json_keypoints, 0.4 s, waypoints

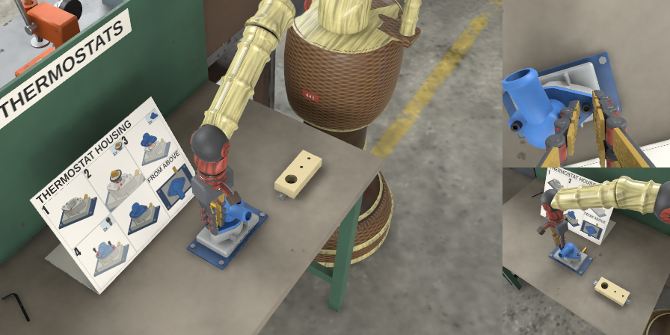R 835 116 100, 1 0 -100, 98 -22 1, 17. Camera 1595 789 1405, -54 -40 -74, -59 81 -1
{"arm": {"points": [834.8, 116.3, 220.3, 817.4, 119.8, 100.2, 853.6, 111.8, 100.5]}}

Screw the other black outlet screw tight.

{"arm": {"points": [834.9, 116.5, 220.5, 820.7, 104.0, 100.6, 849.2, 127.6, 100.5]}}
